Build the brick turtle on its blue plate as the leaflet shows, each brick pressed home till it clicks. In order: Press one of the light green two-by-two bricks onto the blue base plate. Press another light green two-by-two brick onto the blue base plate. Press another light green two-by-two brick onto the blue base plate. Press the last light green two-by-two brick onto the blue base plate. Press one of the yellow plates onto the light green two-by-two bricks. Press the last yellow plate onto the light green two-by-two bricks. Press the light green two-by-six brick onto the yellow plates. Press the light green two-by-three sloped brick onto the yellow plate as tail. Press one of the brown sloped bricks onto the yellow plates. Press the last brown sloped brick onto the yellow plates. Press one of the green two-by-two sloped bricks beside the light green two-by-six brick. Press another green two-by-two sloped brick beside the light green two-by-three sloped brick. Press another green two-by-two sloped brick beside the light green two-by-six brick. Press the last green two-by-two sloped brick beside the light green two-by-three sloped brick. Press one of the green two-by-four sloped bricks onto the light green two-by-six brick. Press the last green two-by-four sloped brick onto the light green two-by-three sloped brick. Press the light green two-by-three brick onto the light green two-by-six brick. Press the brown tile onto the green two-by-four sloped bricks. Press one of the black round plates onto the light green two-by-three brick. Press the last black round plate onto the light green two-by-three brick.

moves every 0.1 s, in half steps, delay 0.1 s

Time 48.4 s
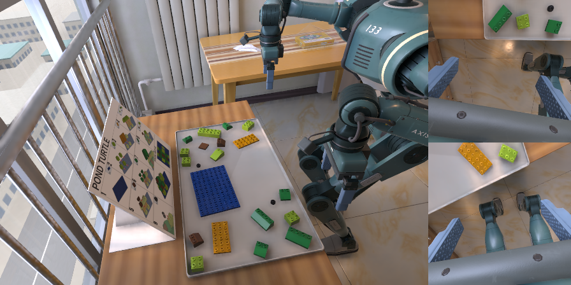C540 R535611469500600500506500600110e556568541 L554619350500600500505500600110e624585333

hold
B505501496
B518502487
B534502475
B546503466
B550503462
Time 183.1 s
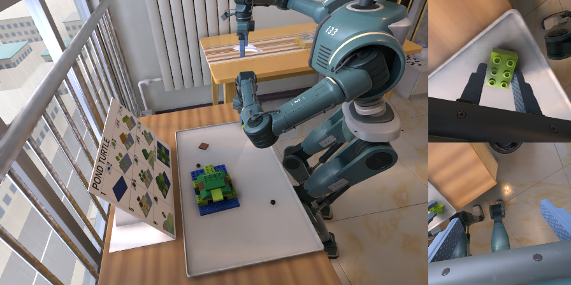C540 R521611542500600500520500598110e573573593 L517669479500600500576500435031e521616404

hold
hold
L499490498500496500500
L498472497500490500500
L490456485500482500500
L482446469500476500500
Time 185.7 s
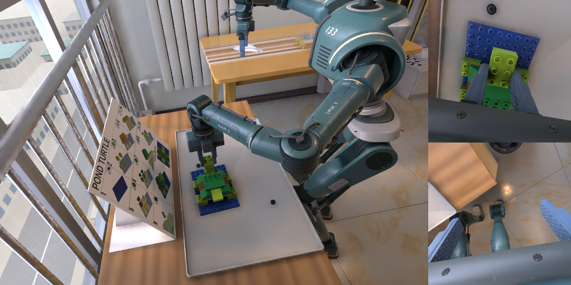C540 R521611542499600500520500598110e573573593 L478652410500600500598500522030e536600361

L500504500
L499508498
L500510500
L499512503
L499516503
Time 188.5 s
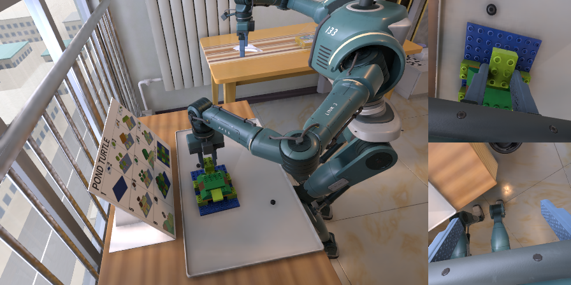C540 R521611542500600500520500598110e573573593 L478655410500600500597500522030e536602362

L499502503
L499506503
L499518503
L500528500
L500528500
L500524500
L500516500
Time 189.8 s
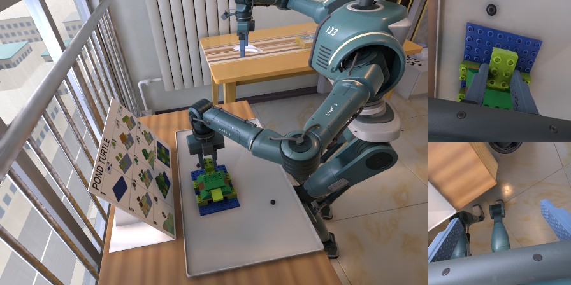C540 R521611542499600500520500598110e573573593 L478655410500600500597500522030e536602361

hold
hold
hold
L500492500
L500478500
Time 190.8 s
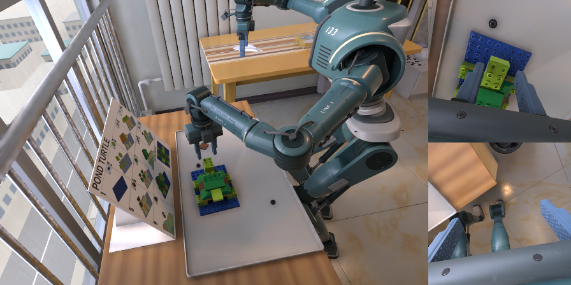C540 R521611542500600500520500598110e573573593 L476648420500600500591501540043e531602368

L486502590500462500500
L485510588500462500500
L487520587500462500500
L488528581500462500500
L490538573500464500500
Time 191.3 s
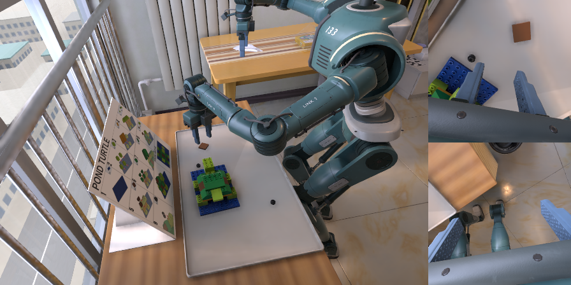C540 R521611542500600500520500598110e573573593 L473651443500600499572500570043e521605386

L492544558501464502500
L493546540501462502500
L496542524500466500500
L498532511500474500500
L499520503501484502500
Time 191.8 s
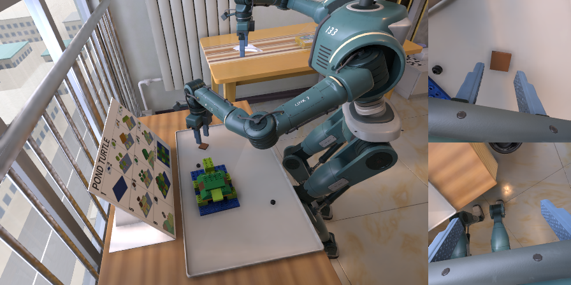C540 R521611542500600500520500598110e573573593 L471663453500600499545501589043e520611396

L500508500
hold
hold
L500512500501500497500
L500524500
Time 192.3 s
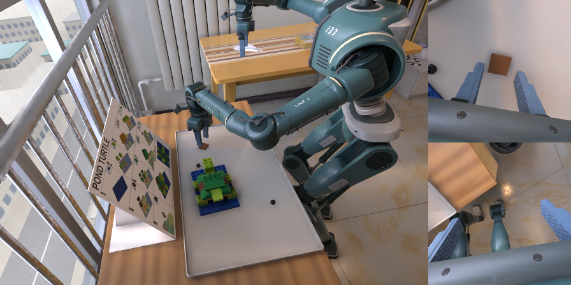C540 R521611542500600500520500598110e573573593 L471665453501600500544500590043e521612396

L500528500
L499526498
L499520498
L498514501
hold
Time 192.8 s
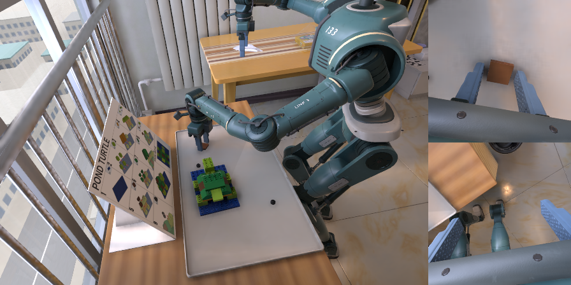C540 R521611542500600500520500598110e573573593 L471670453501600500544500590043e521614397

L500502500
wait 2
L500500500500500500460
L500500500500500500460
L500500500500500500460
L500500500500500500466
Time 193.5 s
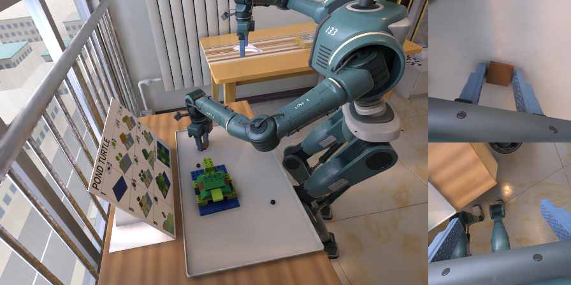C540 R521611542500600500520500598110e573573593 L471670453501600500544500590031e521614397

hold
hold
L502490499500496500500
L501470497500490500500
L501450487500484500500e495478482
L504434469500480500500
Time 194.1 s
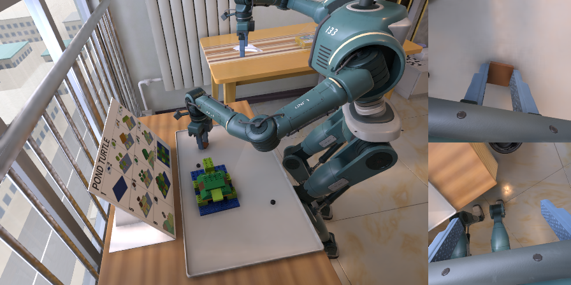C540 R521611542500600500520500598110e573573593 L471666453501600500540500592031e521612396

L509428447500476500500
L513432425500474500500
L516446411499474498500
L518460403499474498500
L518470398499474498500
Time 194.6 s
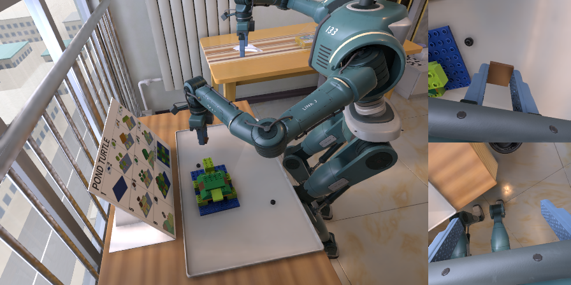C540 R521611542500600500520500598110e573573593 L474650435501600500518500598031e526607378

L517478394500474500500
L519488393500474500500
L520496394500476500500e552476429
L517502404499476498500
L514510415500474500500
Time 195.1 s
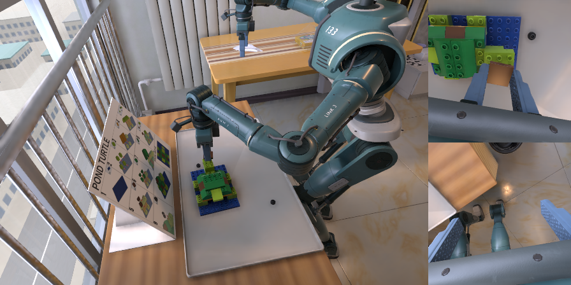C540 R521611542500600500520500598110e573573593 L480646404501600500492500600031e539602359

L511516436500476500500
L506520458498482501500
L503516479498490501500
hold
hold
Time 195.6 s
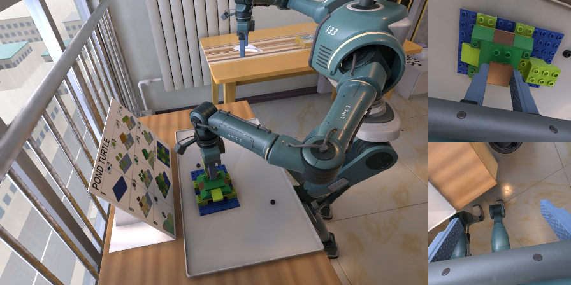C540 R521611542500600500520500598110e573573593 L482650394500600500478500598031e545600353

hold
hold
L500506500500498500500
L501514502
L500516500
L497514499
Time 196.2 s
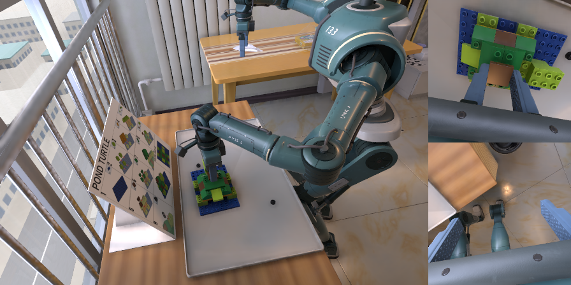C540 R521611542500600500520500598110e573573593 L482652394500600500477500597031e545601354

L497520499
L500530500
L500530500
L501524502
L501514502
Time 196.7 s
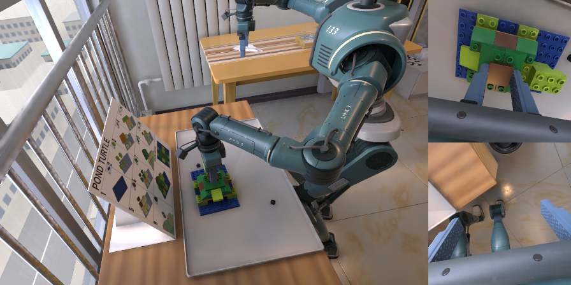C540 R521611543499600500520500598110e573573593 L482653394499600500477500597031e545602354

L501506502
L501504502
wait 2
L501502502
L501502502501500497510
L501502502501500497507
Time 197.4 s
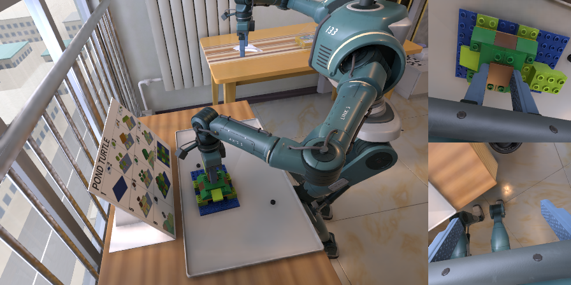C540 R521611542499600500520500598110e573573593 L482653394500600500477500597032e545602354

hold
L500500500500500500500
L500498500
L503482498
L511466495500502500500
